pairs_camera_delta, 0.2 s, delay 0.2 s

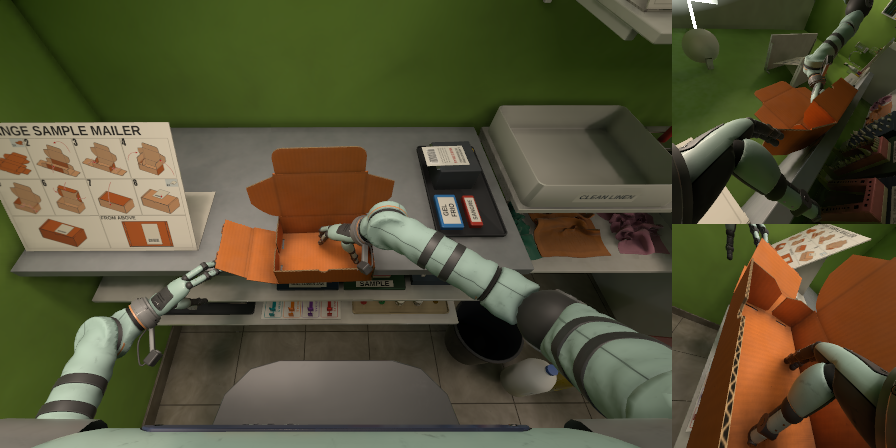R 5 65 730, -2 56 83, -84 -47 29, 81, tips 12 -11 103, 17 89 104, 3 89 105. L -276 135 665, 53 -3 85, -49 81 33, 81, tips 13 11 103, 18 -89 104, 3 -89 106. Base. Head 0 54. Camera 1527, 0 -58 -82

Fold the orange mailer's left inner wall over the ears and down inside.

R: position x=+1 y=+7 z=+8 rotation rx=-1.3 ry=+0.9 rz=-0.8 thumb thumb_x=+2 thumb_y=+0 thumb_z=+0 index index_x=+0 index_y=-1 index_z=+0 middle middle_x=+1 middle_y=+4 middle_z=+2 | L: position x=+37 y=-36 z=-31 rotation rx=+2.9 ry=+8.4 rz=+4.8 grip=-1 thumb thumb_x=+1 thumb_y=+0 thumb_z=+0 index index_x=+0 index_y=+0 index_z=+0 middle middle_x=+0 middle_y=-1 middle_z=-1 | base forward=+0 left=+0 turn_left=+0.0
